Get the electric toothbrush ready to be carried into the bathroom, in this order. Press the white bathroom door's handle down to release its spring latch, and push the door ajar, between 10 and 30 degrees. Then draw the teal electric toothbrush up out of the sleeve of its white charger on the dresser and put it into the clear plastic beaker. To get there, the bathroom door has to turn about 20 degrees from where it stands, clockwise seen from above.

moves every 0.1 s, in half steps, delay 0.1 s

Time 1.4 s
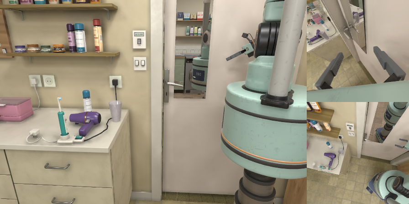C519 R606538544426552543551500586080e627422481

hold
R490496501499500496500
R476492500498500490500
R455486501497498479500
R437482503498498471496
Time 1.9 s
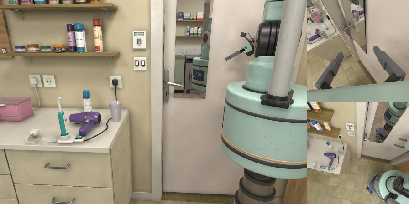C519 R603537544428555543551499586080e625421480

R424478505497498463500
R417480504498500459493
R415482503500502458500
R415486501502502458490
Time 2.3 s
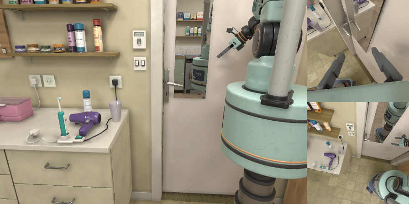C519 R590534545442570541549490587069e614415469

R415492501504502458500
R413496499506502456490
R413504501510500457500
R411510499514500460491
